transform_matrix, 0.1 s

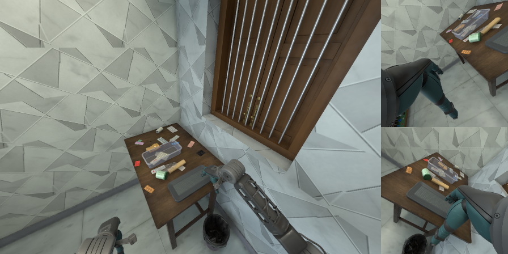R 535 -357 949, 0 0 -100, 100 0 0, 96, tips 15 -12 123, 21 106 124, 4 106 125, -13 107 122. L 544 87 935, 0 0 -100, -100 0 0, 80, tips 15 12 123, 17 -106 124, 4 -60 108, -12 -61 112. Base. Head -32 32. Camera 236 -47 1566, 72 -45 -53, -53 -85 0
right matrix: 0.000 1.000 0.000 0.535 1.000 0.000 0.000 -0.357 0.000 0.000 -1.000 0.949; gripper: 0.096; thumb: 0.015 -0.012 0.123; index: 0.021 0.106 0.124; middle: 0.004 0.106 0.125; ring: -0.013 0.107 0.122
left matrix: 0.001 -1.000 0.000 0.544 -1.000 -0.001 0.001 0.087 -0.001 0.000 -1.000 0.935; gripper: 0.080; thumb: 0.015 0.012 0.123; index: 0.017 -0.106 0.124; middle: 0.004 -0.060 0.108; ring: -0.012 -0.061 0.112
base: 0.000 0.000 0.000
head: -0.560 0.564

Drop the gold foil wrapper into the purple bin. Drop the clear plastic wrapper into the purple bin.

left gripper: 0.071; index: 0.016 -0.106 0.124; middle: 0.006 -0.043 0.078; ring: -0.010 -0.039 0.070
